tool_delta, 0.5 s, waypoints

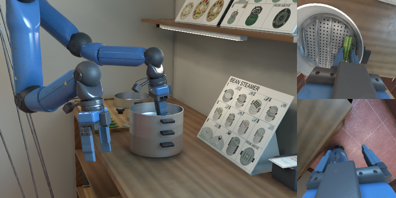R -137 409 1081, 13 98 -12, -32 -7 -95, 94. L 56 403 1461, 16 98 6, 33 0 -95, 24. Base. Camera 559, 0 23 97, 100 -1 0

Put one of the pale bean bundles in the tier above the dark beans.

R500500500 L497500513500500500515 B500500500
